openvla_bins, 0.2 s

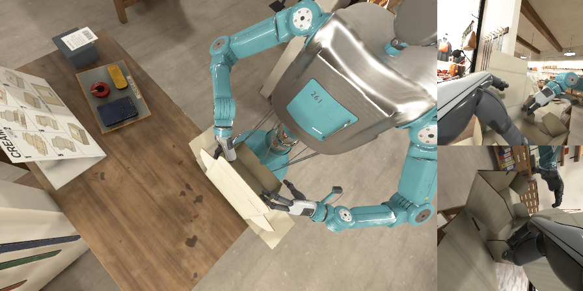R -12 73 805, -54 61 58, 65 74 -18, 0, tips 14 41 124, 22 52 126, 5 53 124. L 190 141 717, -65 -52 55, 72 -18 68, 96, tips 15 20 118, 21 -112 122, 4 -115 121. Base. Camera 822, 16 -34 -93

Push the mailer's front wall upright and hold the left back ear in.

128 128 128 128 128 128 0 128 128 128 128 128 128 128 128 128 134 129 129 154 122 121 255 128 128 128 128 128 128 128 128 128 128 128 128
